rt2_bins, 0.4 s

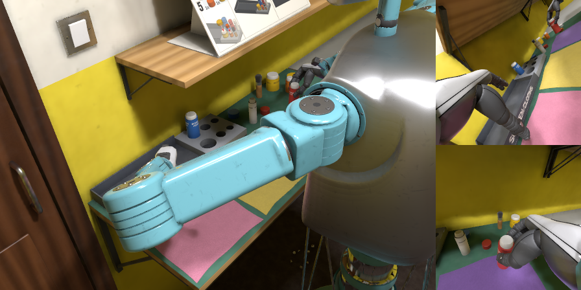R 446 -312 110, 42 42 -80, 74 -67 4, 28, tips 15 24 124, 21 67 125, 4 68 125. L 459 244 117, 27 -25 -93, -68 63 -37, 96, tips 15 12 123, 21 -106 124, 4 -106 125. Base. Camera -217 738 813, 57 -57 -60, -75 -66 -9

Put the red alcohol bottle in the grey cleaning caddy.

0 137 197 128 128 128 128 218 128 128 128 128 128 128 128 128 128 128 128 128 128 128 128 0 128 128 128 128 128 128 128 128 128 128 128 128
